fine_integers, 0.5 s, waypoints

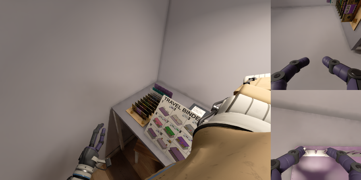R -76 -781 45, 10 -64 -76, -99 -16 1, 38, tips 0 -27 146, 0 27 146. L 369 -105 229, 66 -75 0, 0 0 -100, 23, tips 0 20 146, 0 -20 147. Base. Head -40 39. Camera 77 -59 667, 59 -50 -63, -65 -76 0
-7645,-78145,4492,19807,-16733,7171,3784,0,-2745,14590,0,2700,14636,36885,-10476,22948,-6801,18065,-18044,2328,0,2019,14627,0,-1970,14677,0,0,0,-7013,6811

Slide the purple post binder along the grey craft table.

-5882,-74733,4357,20536,-16148,7387,2319,0,-2015,14413,0,1772,14408,36874,-10484,22955,-6802,18066,-18050,2334,0,2042,14634,0,-2006,14687,8,4,3,-6991,6810
